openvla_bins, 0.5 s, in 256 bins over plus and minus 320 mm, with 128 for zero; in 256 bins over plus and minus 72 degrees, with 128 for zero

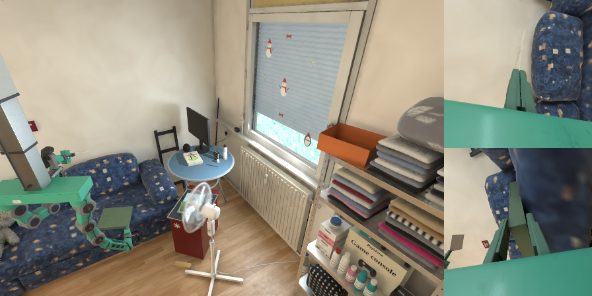R -919 758 2299, -32 -50 81, -1 85 52, 32. L -1316 53 2100, 7 -19 98, 0 98 20, 0. Base. Camera 2196, -2 -87 -49

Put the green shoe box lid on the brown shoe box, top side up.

128 127 128 128 128 128 0 128 128 128 128 128 128 0 128 128 128
